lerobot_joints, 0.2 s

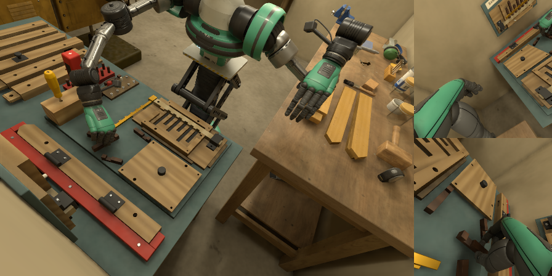R joints 78 20 -78 56 95 -50 -59, 651 -31 854, 25 -4 -97, 17 99 1, 2, tips 15 34 124, 16 58 125, 7 44 64, -10 41 57, -21 40 51. L joints -5 63 66 126 84 -111 12, 314 441 1141, 0 0 -100, -100 1 0, 96, tips 15 12 123, 21 -106 124, 4 -106 125, -13 -107 122, -28 -104 102. Torso joints 249. Base. Camera 907 410 1515, -61 -20 -77, -54 82 21
{"right_j1.pos": 78.4, "right_j2.pos": 19.9, "right_j3.pos": -77.8, "right_j4.pos": 56.1, "right_j5.pos": 94.5, "right_j6.pos": -50.5, "right_j7.pos": -59.2, "right_grip.pos": 2, "right_thumb_x.pos": 15.2, "right_thumb_y.pos": 33.9, "right_thumb_z.pos": 123.7, "right_index_x.pos": 15.9, "right_index_y.pos": 58.1, "right_index_z.pos": 124.8, "right_middle_x.pos": 6.7, "right_middle_y.pos": 44.1, "right_middle_z.pos": 64.1, "right_ring_x.pos": -9.5, "right_ring_y.pos": 41.3, "right_ring_z.pos": 56.9, "right_little_x.pos": -21.4, "right_little_y.pos": 40.4, "right_little_z.pos": 51.4, "left_j1.pos": -5.1, "left_j2.pos": 63.1, "left_j3.pos": 66.0, "left_j4.pos": 126.4, "left_j5.pos": 84.1, "left_j6.pos": -110.9, "left_j7.pos": 12.0, "left_grip.pos": 100, "left_thumb_x.pos": 15.0, "left_thumb_y.pos": 12.0, "left_thumb_z.pos": 123.1, "left_index_x.pos": 21.1, "left_index_y.pos": -105.7, "left_index_z.pos": 124.2, "left_middle_x.pos": 4.0, "left_middle_y.pos": -106.2, "left_middle_z.pos": 125.3, "left_ring_x.pos": -12.6, "left_ring_y.pos": -106.9, "left_ring_z.pos": 121.5, "left_little_x.pos": -28.2, "left_little_y.pos": -104.4, "left_little_z.pos": 102.2, "t1.pos": 249.1, "forward.pos": 0.0, "left.pos": 0.0, "turn_left.pos": 0.0}

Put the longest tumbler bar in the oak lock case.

{"right_j1.pos": 79.6, "right_j2.pos": 20.3, "right_j3.pos": -77.4, "right_j4.pos": 57.0, "right_j5.pos": 94.3, "right_j6.pos": -51.8, "right_j7.pos": -58.0, "right_grip.pos": 0, "right_thumb_x.pos": 16.2, "right_thumb_y.pos": 43.7, "right_thumb_z.pos": 120.8, "right_index_x.pos": 17.3, "right_index_y.pos": 49.2, "right_index_z.pos": 121.7, "right_middle_x.pos": 6.6, "right_middle_y.pos": 45.1, "right_middle_z.pos": 62.4, "right_ring_x.pos": -10.5, "right_ring_y.pos": 42.2, "right_ring_z.pos": 56.0, "right_little_x.pos": -21.1, "right_little_y.pos": 40.5, "right_little_z.pos": 51.3, "left_j1.pos": -5.1, "left_j2.pos": 63.1, "left_j3.pos": 66.0, "left_j4.pos": 126.4, "left_j5.pos": 84.1, "left_j6.pos": -110.9, "left_j7.pos": 12.0, "left_grip.pos": 100, "left_thumb_x.pos": 15.0, "left_thumb_y.pos": 12.0, "left_thumb_z.pos": 123.1, "left_index_x.pos": 21.1, "left_index_y.pos": -105.7, "left_index_z.pos": 124.2, "left_middle_x.pos": 4.0, "left_middle_y.pos": -106.2, "left_middle_z.pos": 125.3, "left_ring_x.pos": -12.5, "left_ring_y.pos": -106.9, "left_ring_z.pos": 121.5, "left_little_x.pos": -28.2, "left_little_y.pos": -104.4, "left_little_z.pos": 102.2, "t1.pos": 249.2, "forward.pos": 0.0, "left.pos": 0.1, "turn_left.pos": 0.0}
